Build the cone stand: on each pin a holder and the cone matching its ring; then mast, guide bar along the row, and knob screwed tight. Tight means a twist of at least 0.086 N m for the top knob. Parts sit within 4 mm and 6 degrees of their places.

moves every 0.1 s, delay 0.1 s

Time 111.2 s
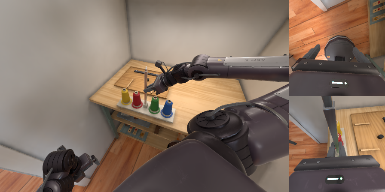C545 R502595361431567527536500593011e605523294 L431651273500600499573500568110e466624196 E457545

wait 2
R500501498
R500503498
R500506498
R500508499
R500499499
hold
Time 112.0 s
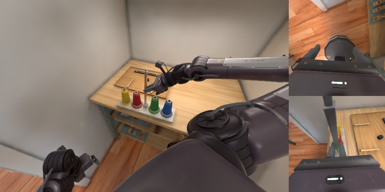C545 R502595361430566527536499593012e605523295 L431651274500600500573500568110e466624197 E457545

hold
hold
hold
hold
R500500498500500500535
hold
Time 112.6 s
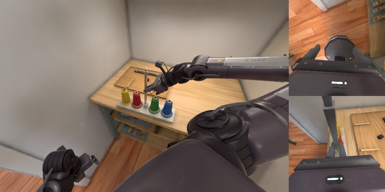C545 R502595361430567527536500593011e605523294 L431651273500600500573500568110e467624196 E457545

hold
hold
hold
R500499499
hold
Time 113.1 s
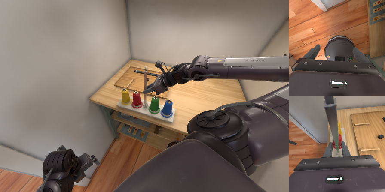C545 R502595360430567527536500593035e605523294 L431651273500600499573500568110e466624196 E457545

hold
R500497499
R501487499
R502474498
R502460497
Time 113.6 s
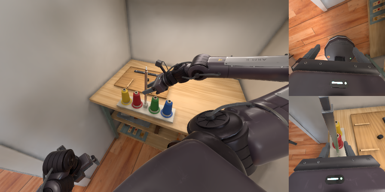C545 R502593361430567527536500593046e605523293 L431651273500600499573500568110e466624196 E457545

R502451497
R502447498
R502446498
R502448498
R502452498
